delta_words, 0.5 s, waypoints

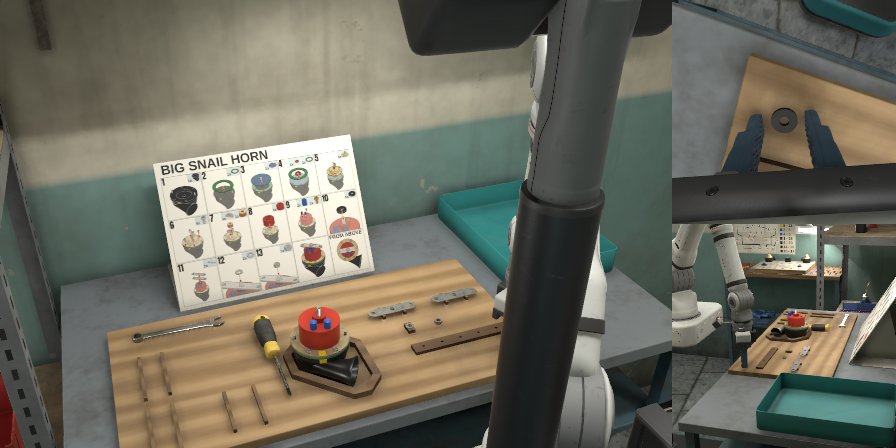R 315 810 982, 0 100 0, -73 0 -69, 36. Base. Camera 1704, -1 50 87, 100 1 0

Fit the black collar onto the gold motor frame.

R down 3 tipaway 0 close 4
